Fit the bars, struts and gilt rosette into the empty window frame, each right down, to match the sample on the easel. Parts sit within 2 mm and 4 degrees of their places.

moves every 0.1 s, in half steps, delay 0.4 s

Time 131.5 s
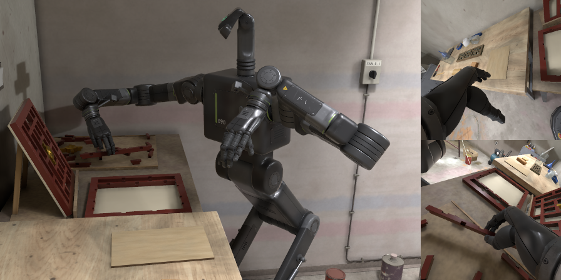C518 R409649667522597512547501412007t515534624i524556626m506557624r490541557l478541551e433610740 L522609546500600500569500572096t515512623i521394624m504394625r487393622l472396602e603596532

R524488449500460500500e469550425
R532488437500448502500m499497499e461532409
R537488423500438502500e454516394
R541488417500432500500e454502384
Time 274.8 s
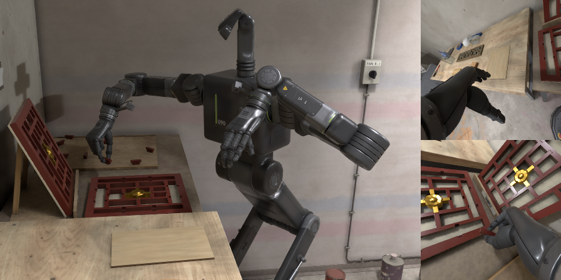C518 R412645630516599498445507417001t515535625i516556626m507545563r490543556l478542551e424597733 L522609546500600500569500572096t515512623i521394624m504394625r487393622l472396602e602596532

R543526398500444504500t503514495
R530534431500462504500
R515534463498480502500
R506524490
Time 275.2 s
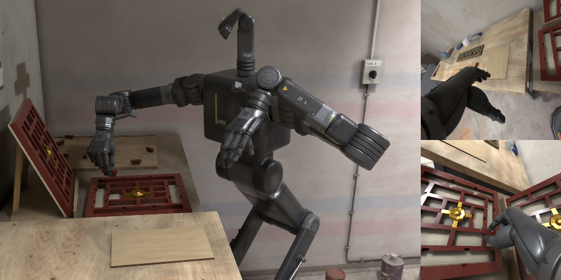C518 R422647606513599507487509401001t515535625i516556626m507545563r490543556l478542551e414611707 L522609546500600500569500572096t515512623i521394624m504394625r487393622l472396602e603596532

R502510500
hold
R500498502500500500500
hold
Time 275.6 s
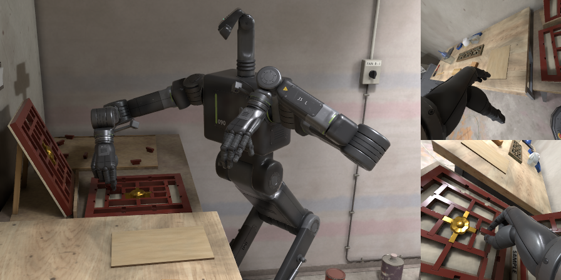C518 R427654594510599510510509401001t516535624i516556626m507545563r490543556l478542551e413617689 L522610546500600500569500572096t515512623i521394624m504394625r487393622l472396602e603596532

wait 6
R500500504
hold
hold
hold
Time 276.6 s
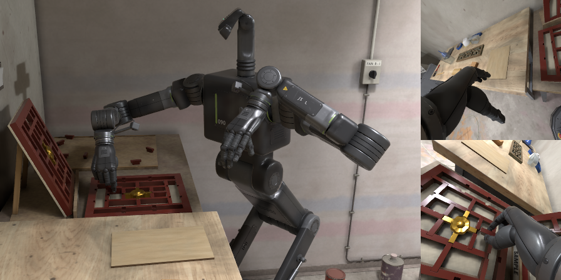C518 R427654594510599510510509401001t516535624i516556626m507545563r490543556l478542551e413618689 L522609546500600500569500572096t515512623i521394624m504394625r487393622l472396602e603596532

R502498504504498500500
R502500508506496498500
R502508506
R500514504502498498500
R504512502
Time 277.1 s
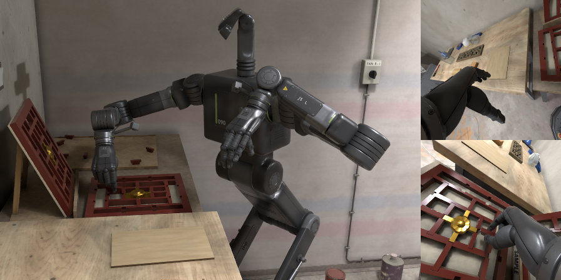C518 R427655594510599510510509401001t516535624i516556626m507545563r490543556l478542551e413618690 L522609546500600500569500572096t515512623i521394624m504394625r487393622l472396602e603596532

R506506502500500496500
R504510502502500490500
R498514502503502484500
R496514500503502482500
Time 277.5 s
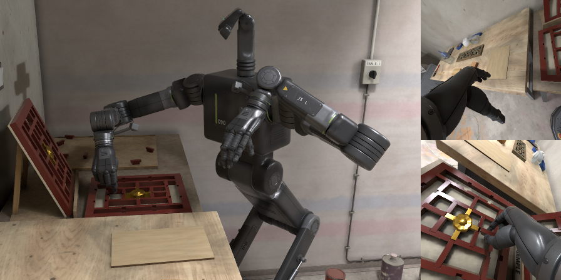C518 R427656595511599513512512401001t516535624i516556626m507545563r490543556l478542551e413618689 L522609546500600500569500572096t515512623i521394624m504394625r487393622l472396602e603596532

R496510498502502486500
R500504496500500492500
R500502496500500496500t501514496
R502504496494496496500
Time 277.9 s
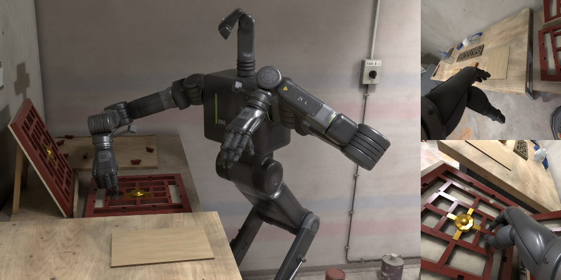C518 R428658595517598514512512401001t516535624i516556626m507545563r490543556l478542551e414619689 L522609546500600500569500572096t515512623i521394624m504394625r487393622l472396602e603596532

R500504496488492496500
R498504504482494495500
R496502510478502495500
R498500514480506497500
